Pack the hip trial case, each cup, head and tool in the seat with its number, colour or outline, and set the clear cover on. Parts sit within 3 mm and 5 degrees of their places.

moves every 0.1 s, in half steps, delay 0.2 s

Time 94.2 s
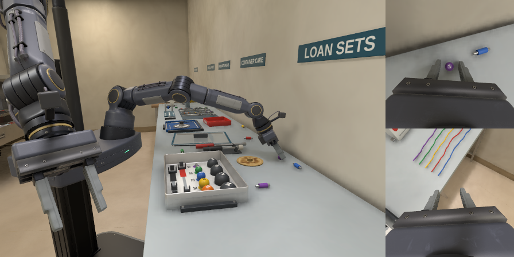C513 R457550323543579456428500430051e399453400 L594589477553584488477500403043e488515486

L498498501
hold
L499498503500498500460
L497498503500498500460
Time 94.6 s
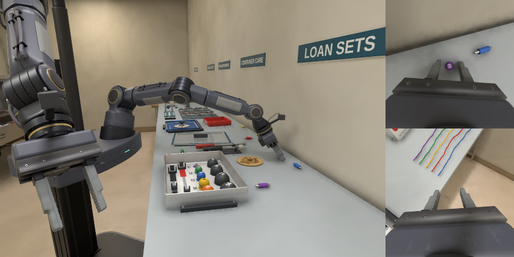C513 R457550323543579456428500430051e399453400 L594590476553584487477500403043e489516486

L496498501500500500460
L498498501
hold
L499498503500500500472
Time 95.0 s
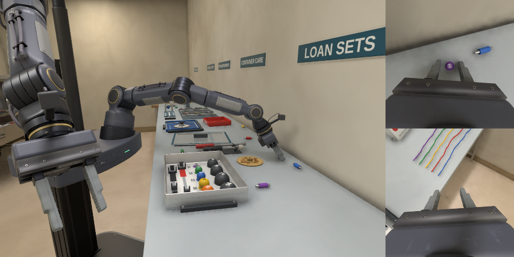C513 R457550323543579456428500430051e399453400 L594590476553584488477500403028e488516486

hold
hold
L498494501
L496472501e496490495
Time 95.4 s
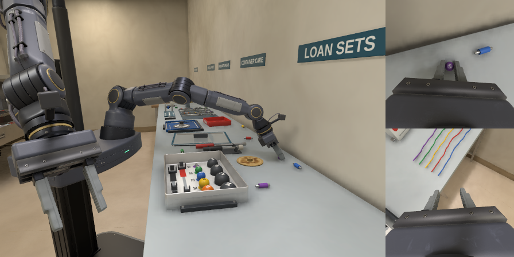C513 R457550323543579456428500430051e399453400 L594590477553584488477500403022e489516486

L494446500e491472493
L480424497e478446483
L462416496e463428472
L434426490500496500500
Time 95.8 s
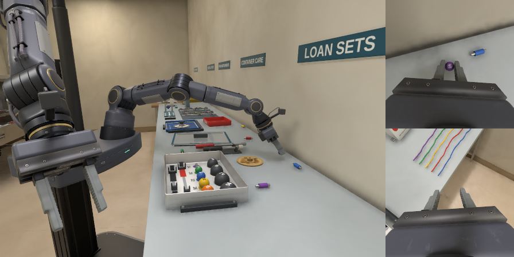C513 R457550323543579456428500430051e399453400 L593580476553584488477500403022e486509484

L409456486500490500500
L395480485500488500500
L389492486500490500500
L388498484501490502500
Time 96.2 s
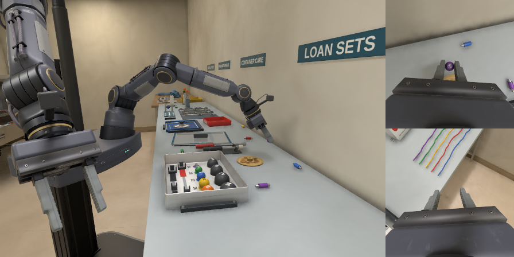C513 R457550323543579456428500430051e399453400 L575568473554583490483500402022e470490474

L391500485501490502500
L391502485501490502500e415470465
L388502484500490500500e411476466
L391500485500490500500
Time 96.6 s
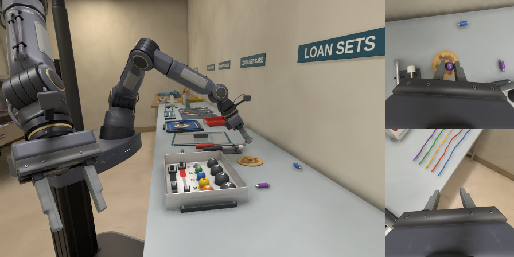C513 R457550323543579456428500430051e399453400 L550568469555584494490500401022e451479466

L391500485501490502500
L391502485501492502500
L390504483500492500500e386518461
L393514484500488500500e382540456
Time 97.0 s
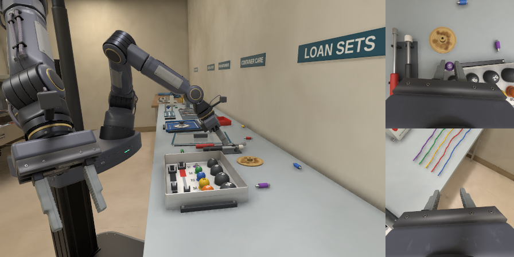C513 R457550323543579456428500430051e399453400 L526568465555584498497500400022e430474461

L400528486500488500500e387556459
L425548491e428550470
L453560495e478530483
L480552499501500502500e512512491
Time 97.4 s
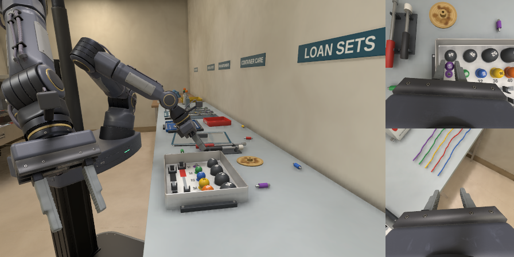C513 R457550323543579456428500430051e400453400 L506575462555583502504500400022e408484453

L494534502
L498518501
L499506503
hold
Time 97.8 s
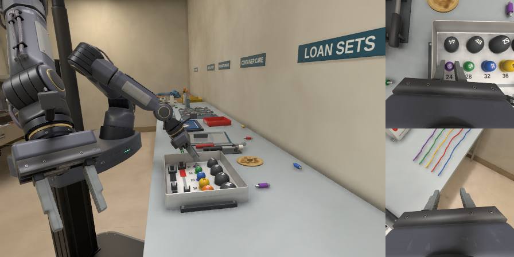C513 R457550323543579456428500430051e400453400 L503583461555584502504500400022e410485452

L499500503
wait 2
L501504502
L501510502
L499514503
